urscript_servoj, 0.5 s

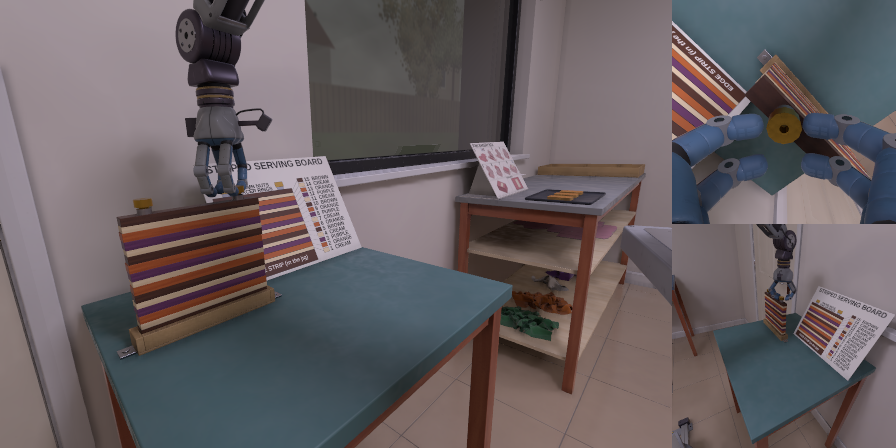R joints 7 47 80 0 54 -129, 842 -81 1056, 0 0 -100, -52 85 0, 28, tips 19 -22 130, 18 22 130, -18 22 130, -18 -22 130. Torso joints 558. Base. Camera 385 331 1132, 48 -85 -23, -87 -49 -4
servoj([0.1241, 0.8195, 1.3916, 0.0031, 0.9342, -2.2436])
rq_move(197)
set_thumb([0.019, -0.022, 0.130])
set_index([0.018, 0.022, 0.130])
set_middle([-0.018, 0.022, 0.130])
set_ring([-0.018, -0.022, 0.130])
set_torso([0.558])
set_base([0.000, 0.000, 0.0000])

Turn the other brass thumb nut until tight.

servoj([0.1177, 0.8091, 1.4125, -0.0003, 0.9267, -2.5566])
set_middle([-0.018, 0.021, 0.130])
set_ring([-0.018, -0.022, 0.131])
set_base([0.000, 0.000, -0.0001])
